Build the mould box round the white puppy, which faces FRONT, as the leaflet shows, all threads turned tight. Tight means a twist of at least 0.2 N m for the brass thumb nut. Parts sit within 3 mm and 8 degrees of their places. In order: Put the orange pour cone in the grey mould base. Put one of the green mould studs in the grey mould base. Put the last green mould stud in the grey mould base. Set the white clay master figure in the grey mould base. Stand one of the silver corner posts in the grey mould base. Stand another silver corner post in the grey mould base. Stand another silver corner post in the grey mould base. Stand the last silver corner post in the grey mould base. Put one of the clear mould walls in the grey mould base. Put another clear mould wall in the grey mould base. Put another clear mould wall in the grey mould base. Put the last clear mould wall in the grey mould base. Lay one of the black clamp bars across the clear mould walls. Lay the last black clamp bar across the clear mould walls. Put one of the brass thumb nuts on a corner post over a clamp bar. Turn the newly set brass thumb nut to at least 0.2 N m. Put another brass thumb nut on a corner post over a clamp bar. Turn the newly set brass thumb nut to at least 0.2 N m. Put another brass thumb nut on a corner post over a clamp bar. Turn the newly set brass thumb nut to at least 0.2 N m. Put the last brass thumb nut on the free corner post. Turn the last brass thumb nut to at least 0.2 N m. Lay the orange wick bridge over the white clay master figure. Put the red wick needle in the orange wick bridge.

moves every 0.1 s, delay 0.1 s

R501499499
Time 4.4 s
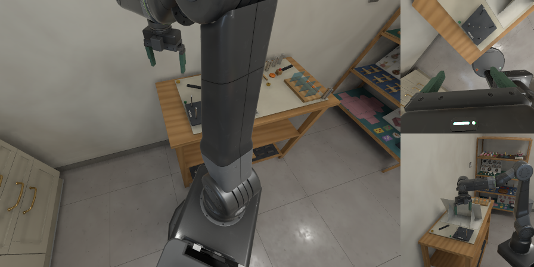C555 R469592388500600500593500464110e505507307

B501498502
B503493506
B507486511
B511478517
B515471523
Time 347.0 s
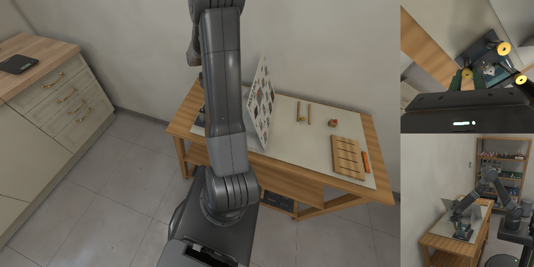C555 R509654415500600500539500408025e505527353

R500499499501557500500
R500499499500557500500
R500499499500556500500
R501499499501545500500
R501499498501533500500
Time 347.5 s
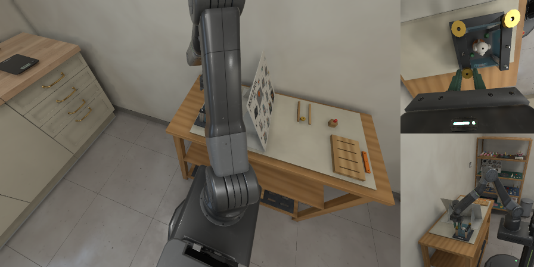C555 R509654415500600500447500415026e505527353

R501499498500527500500
R500499499500524500500
R500499499500518500500
R500499499500513500500
hold
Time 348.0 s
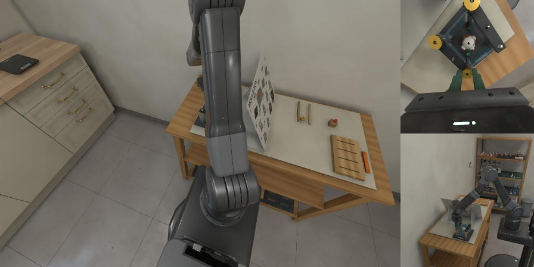C555 R509654415500600500412500452024e505527353

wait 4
R501499498
hold
hold
R501499498500501500510
hold
hold
hold
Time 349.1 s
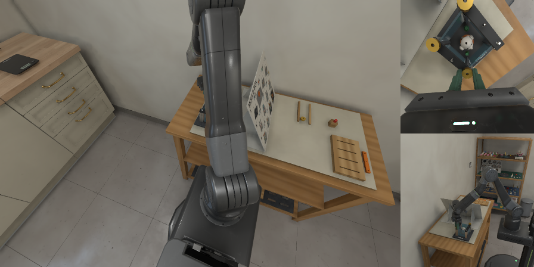C555 R509654415500600500411500455024e505527352

hold
hold
hold
hold
R500491498
R501480498
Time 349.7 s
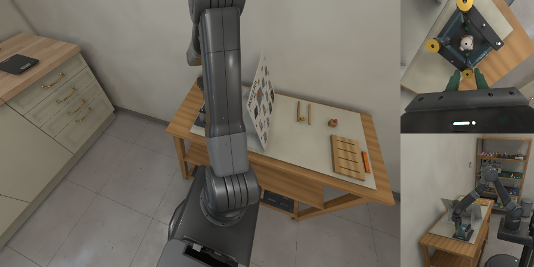C556 R509653415500600500410500456034e506527352

R505465498501496501500
R511453498501491501507
R523449496500481500500
R534451494499472499500
R541455494500466500500
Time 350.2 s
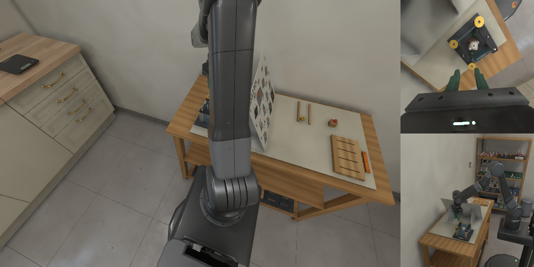C555 R517632414500600500422500438039e510519341

R545458493500462500500
R547461493500459500500
R549464493500457499500
R552470492500454499500
R555477491499452499500
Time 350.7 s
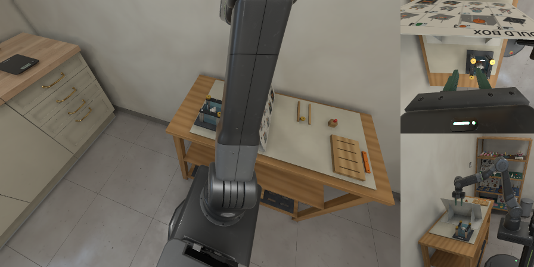C555 R542611411500600501486501401041e520513330

R556488492499452499500
R556497492500451500500
R556508492500451500500
R555516492500451499500
R554523492500452499500
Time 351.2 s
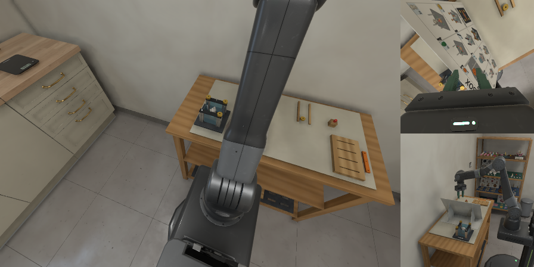C555 R572609407499600500570501428041e531514331

R553528492500453499500
R552532492500454499500
R551532493500454499500
R551532493500454499500
R551532492501455499500
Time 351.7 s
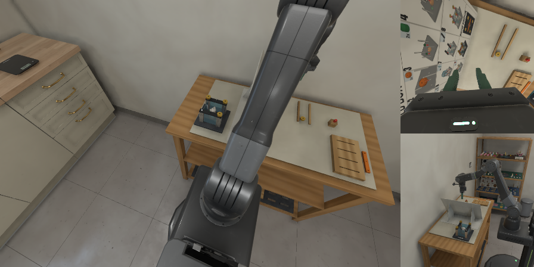C555 R604627403499600500599501517041e550524342

R551532492501455500500
R551532493500455499500
R549535494500456499500
R544539494501460499500
R535545495501468499500
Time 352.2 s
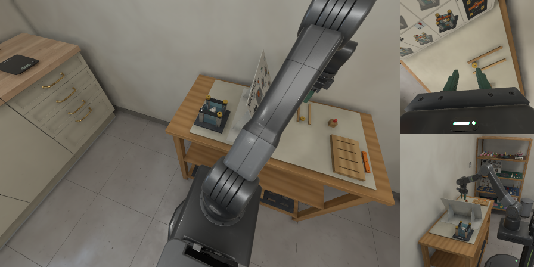C555 R629644399499600500561501579041e565536348

R525548497500477499500
R514545498500486499500
R506538499500492499500
R501526499
R499516500
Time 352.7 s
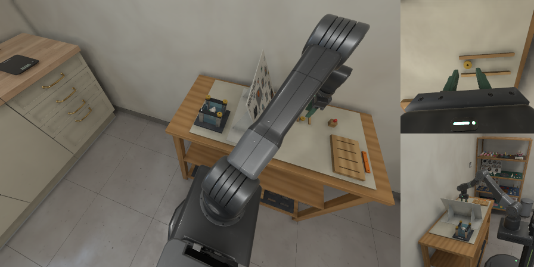C555 R639668398500600500533501595041e578554355

R499507500
hold
hold
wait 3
R497499500
R497499501
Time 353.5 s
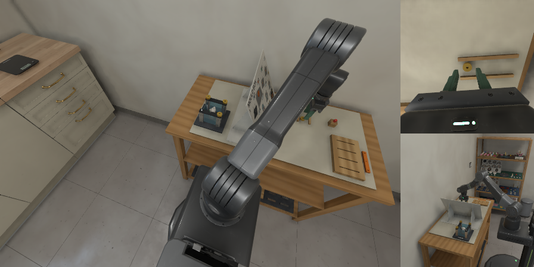C555 R639670398500600500533500594041e579555356

hold
hold
hold
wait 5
R499504499
R499509499
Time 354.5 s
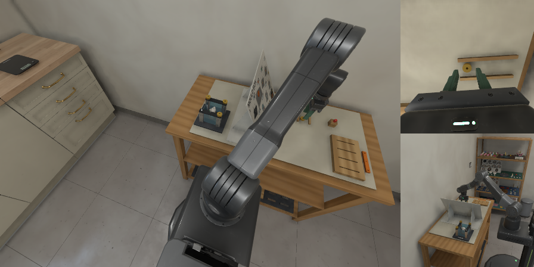C555 R639670398500600500533500594041e579555356

R499514499
R500515499
R500512499
R499507500
hold
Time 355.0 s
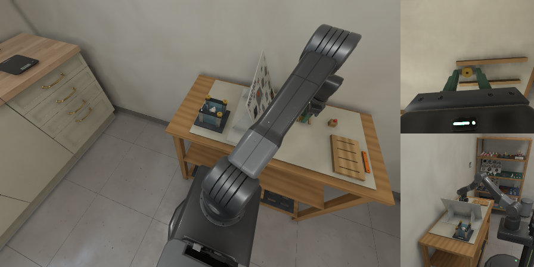C555 R639678398500600500533500594041e580559357

hold
R499499499501500500460
hold
R499499499500500500500
hold
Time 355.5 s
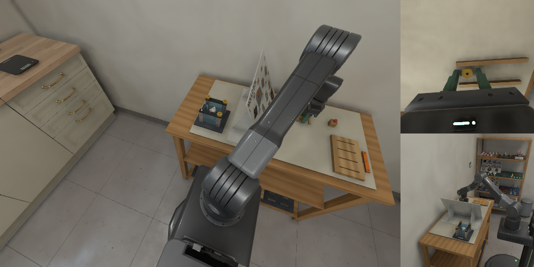C555 R639678398500600500533500594038e581559357

hold
hold
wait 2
R499491500
R497480500500499500500
R488465499500496500500
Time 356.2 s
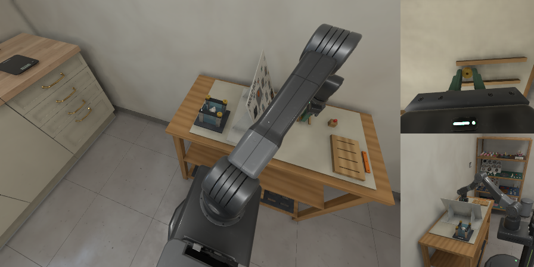C555 R639676398500600500533500594024e580558357

R478455498500492500500
R468450499500489500500
R460451499500486500500
R457452498500485500500
R457452498500484500500
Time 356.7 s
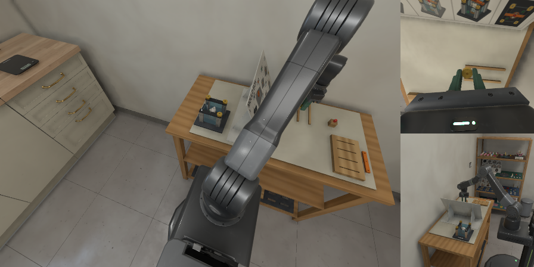C555 R621649398500600501511499599024e564536348

R458452498499484501500
R458452498499485501500
R457452498500485500500
R457451498500484500500
R456452498500484501500
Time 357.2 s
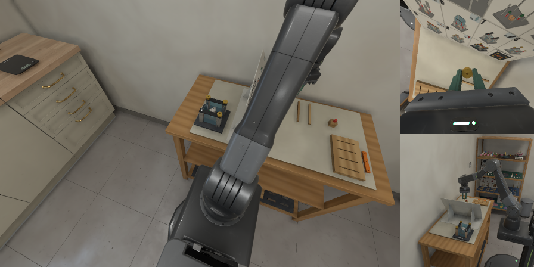C555 R599623397501600501482500598024e545519335

R455455498500484501500
R451460498500482500500
R447467498499480500500
R442477498499479501500
R439488498500478501500
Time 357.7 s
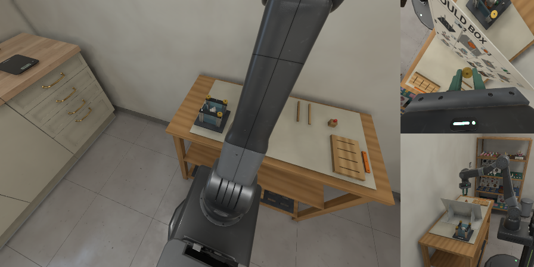C555 R571604396500600500449500586024e530510321

R438501498500477501500
R439513497500477500500
R442523498500479500500
R445530498500480501500
R448535499500480501500
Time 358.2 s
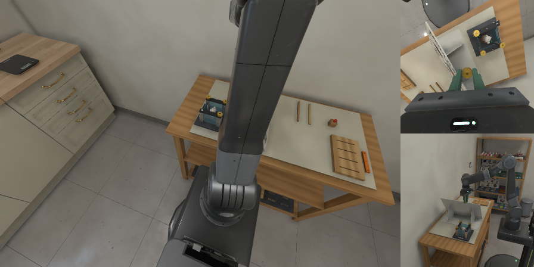C555 R540612395501600500419501558024e520508317

R449537498500481501500
R449538498500481501500
R449537498501481501500
R450537498501482501500
R453536499500483501500
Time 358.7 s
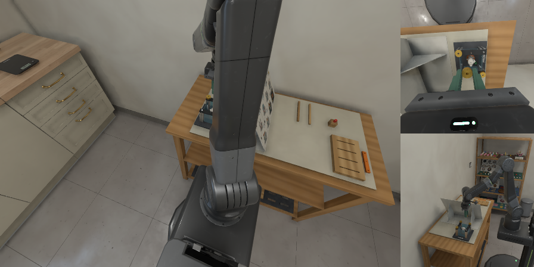C555 R515630394500600500404500529024e513510323

R464536499500487500500
R477534499500492500500
R489525499501496501500
R497516500
R500508499
